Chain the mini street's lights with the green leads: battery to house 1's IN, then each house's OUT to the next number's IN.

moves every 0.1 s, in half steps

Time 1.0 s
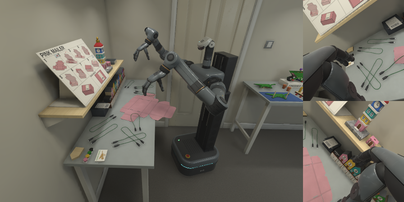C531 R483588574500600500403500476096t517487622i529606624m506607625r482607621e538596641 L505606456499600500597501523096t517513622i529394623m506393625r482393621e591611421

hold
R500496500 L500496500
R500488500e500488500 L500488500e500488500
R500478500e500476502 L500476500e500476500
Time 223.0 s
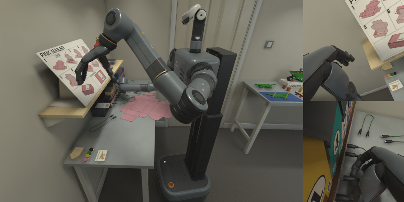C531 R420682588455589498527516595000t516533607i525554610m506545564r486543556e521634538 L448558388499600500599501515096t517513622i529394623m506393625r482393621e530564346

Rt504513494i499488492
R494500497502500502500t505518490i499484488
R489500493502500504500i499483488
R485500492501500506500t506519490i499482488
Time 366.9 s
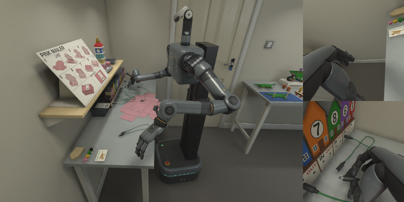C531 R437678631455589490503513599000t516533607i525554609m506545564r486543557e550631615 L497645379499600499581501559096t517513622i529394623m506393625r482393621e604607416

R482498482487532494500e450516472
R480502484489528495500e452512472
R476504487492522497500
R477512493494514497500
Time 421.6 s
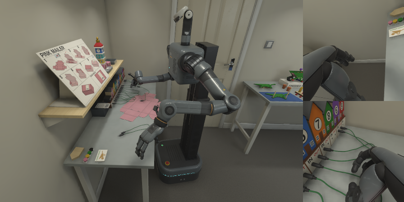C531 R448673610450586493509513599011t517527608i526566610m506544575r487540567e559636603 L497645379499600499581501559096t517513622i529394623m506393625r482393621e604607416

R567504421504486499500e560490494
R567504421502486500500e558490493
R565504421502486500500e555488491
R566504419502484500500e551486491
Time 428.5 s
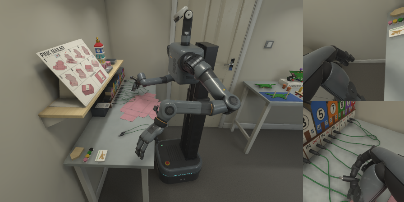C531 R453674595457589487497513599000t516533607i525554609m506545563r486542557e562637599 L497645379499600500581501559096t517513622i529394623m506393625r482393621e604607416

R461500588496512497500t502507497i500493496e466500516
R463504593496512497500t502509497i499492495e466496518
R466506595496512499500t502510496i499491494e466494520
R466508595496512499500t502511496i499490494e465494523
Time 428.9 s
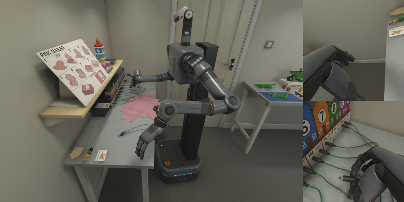C531 R445675616458590487506517598000t516533607i525554609m506545563r486542557e554636603 L497645379499600500581501559096t517513622i529394623m506393625r482393621e604607416

R466508595498512498500t502512495i499489493e461492523
R466506595498512496500e458490521
R467506593496512499500t503511495e456488520
R466508585496512499500e456488518
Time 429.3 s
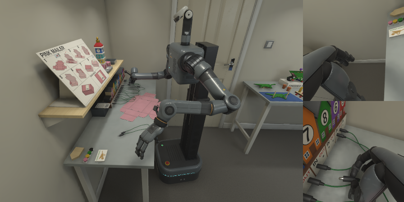C531 R438677636458590488515520597000t515534607i525553609m506545563r486542557e545634608 L497645379499600499581501559096t517513622i529394623m506393625r482393621e604607416

R467510573498510498500e454488516
R468514548
R471518526500502500500
R477514511
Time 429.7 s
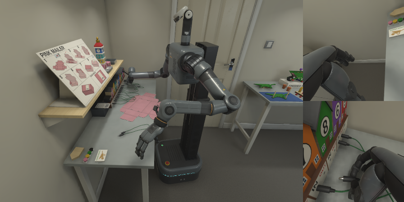C531 R431680645459590488519521596000t515534607i525553609m506545563r486542557e536632611 L497645379499600499581501559096t517513622i529394623m506393625r482393621e604607416

R486510502t504509496i499490494
R494504499t504506498i500493496r500501499
Rt503505498i499494497
hold
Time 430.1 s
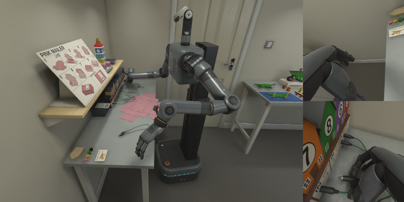C531 R430681645459590489518521596000t516533608i525554610m506545563r486543556e534632610 L497645379499600500581501559096t517513622i529394623m506393625r482393621e604607416

hold
hold
hold
hold
R494502499500506502500
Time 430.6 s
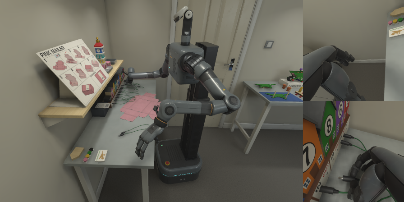C531 R430681645459590489518521596000t516533608i525554610m506545563r486543556e534632610 L497645379499600500581501559096t517513622i529394623m506393625r482393621e604607416

R488504500501512504500
R482508498501518506500
R478510499503522506500
R478506499503516506500
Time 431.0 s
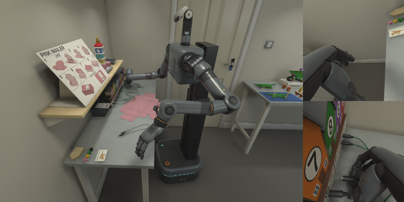C531 R426683646454589495529521593000t516533608i525554610m506545563r486543556e529633607 L497645379499600499581501559096t517513622i529394623m506393625r482393621e604607416

R482502500501508504500
R488502502
R488500500500502500500
R490500501
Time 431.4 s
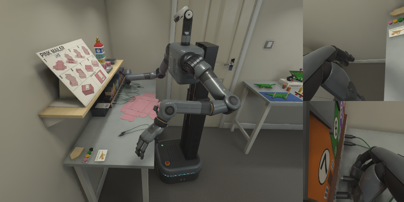C531 R423683646453588497533521592000t516533608i525554610m506545563r486543556e525632606 L497645379499600499581501559096t517513622i529394623m506393625r482393621e604607416

R492500499
Rt502507497i499492495
Rt503508497
Rt503509496i499490494
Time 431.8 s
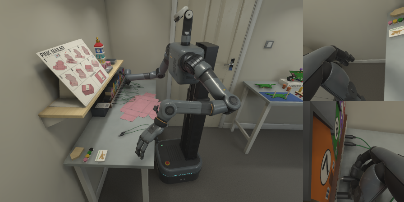C531 R422683646453588497533521592000t515533608i524554610m506545563r486543556e525632606 L497645379499600500581501559096t517513622i529394623m506393625r482393621e604607416

Rt503510496
Rt504513494i499487492r500499501
R492500497500500502500t505518491i499483488
R487498496503500506500t505519490i499482487
R483496494503500506500
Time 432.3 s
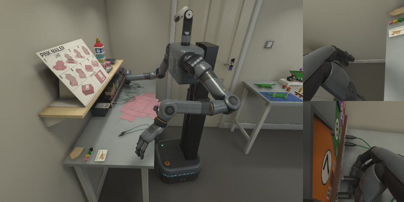C531 R422683646451587498533521592000t514535607i524554610m506545563r486542557e525632605 L497645379499600499581501559096t517513622i529394623m506393625r482393621e604607416

R481496492503500506500
R481496490503500508500
R478496489503500508500 L498502498
R474498487
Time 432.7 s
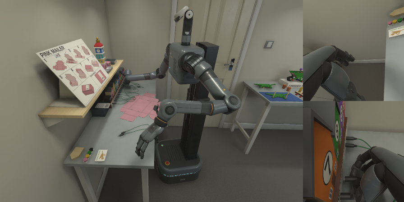C531 R421682646448585500534521592000t512536606i525554610m506545563r486542557e525632605 L497645379499600499581501559096t517513622i529394623m506393625r482393621e604607416

R472498487t508517491i499480486 L498502498
L498502498
R476500487
hold
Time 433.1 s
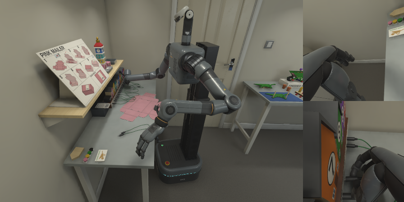C531 R420682646448585500534521592000t511537606i525554611m506545563r486542557e524632605 L498645379499600499581501559096t517513622i529394623m506393625r482393621e604607416

hold
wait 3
R485500490t510524485i498473477
R489500493t511526483i498471474
R496500497t512527482i498471473
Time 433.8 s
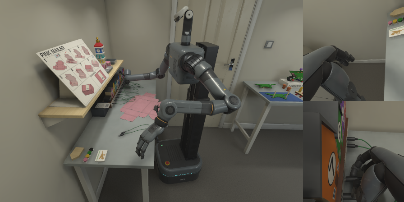C531 R420682646448585500534521592000t511538606i525555611m506545563r486542557e524632605 L497645379499600499581501559096t517513622i529394623m506393625r482393621e605607416

R498500498t512526482i498471474
R500500498t510520488i498477481m500499503r500500502
R500500498t507506496i499493492m500498507r500498506 L496500501
Rt505495501i501505498m500500507r500498508
